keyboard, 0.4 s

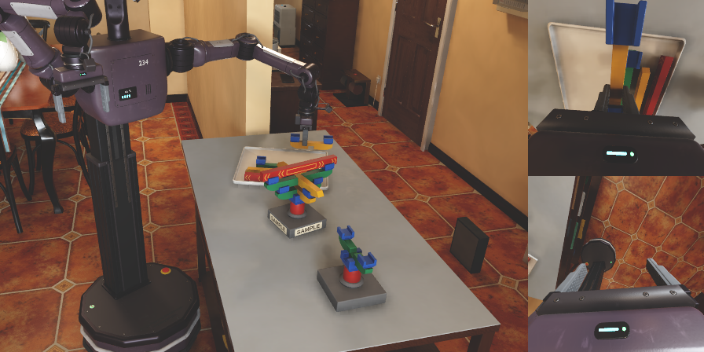R -454 482 1261, 0 100 0, -73 0 -68, 110. L 189 846 1939, 0 100 0, -9 0 -100, 21. Base. Camera 977, 1 46 89, 100 -2 0

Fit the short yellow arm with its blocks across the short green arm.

L> d5 r47 s81 q1 x21
